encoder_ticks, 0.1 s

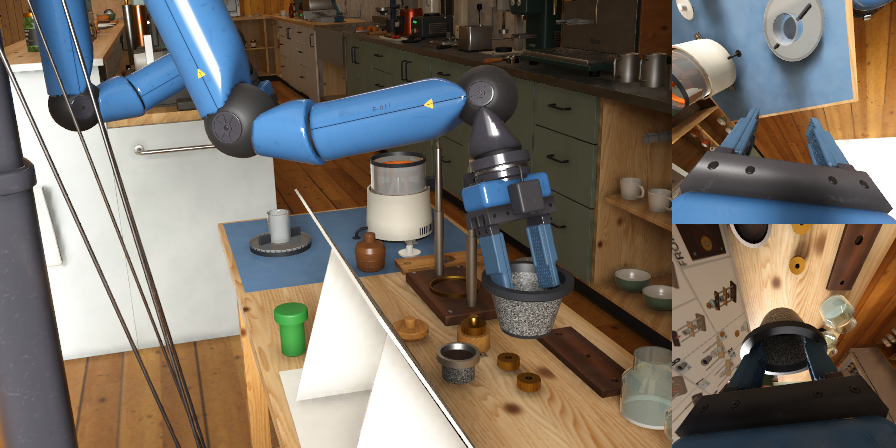R joints 49 15 87 -17 -87 47, 363 -635 175, -5 -38 -93, 99 -12 -1, 54. L joints 0 -7 119 0 -92 40, 456 215 205, 34 0 -94, -60 77 -22, 67. Torso joints 830. Base. Camera -247 -1242 524, 48 82 -30, 85 -52 -5
2602,2216,3039,1858,1058,2577,54,2049,1968,3403,2051,996,2502,67,830,0,0,2048

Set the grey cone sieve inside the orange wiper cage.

2583,2185,3110,1870,1019,2547,59,2051,1968,3404,2052,997,2500,67,830,0,0,2048
